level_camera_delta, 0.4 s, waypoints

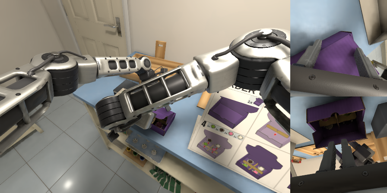R 7 373 283, 37 74 56, -84 0 55, 13. L 87 438 376, 48 82 -31, 30 -49 -82, 66. Base. Camera 509, 0 71 70, 100 0 0

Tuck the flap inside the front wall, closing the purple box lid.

R498539498500500500500 L500505498499500500499 B500500500
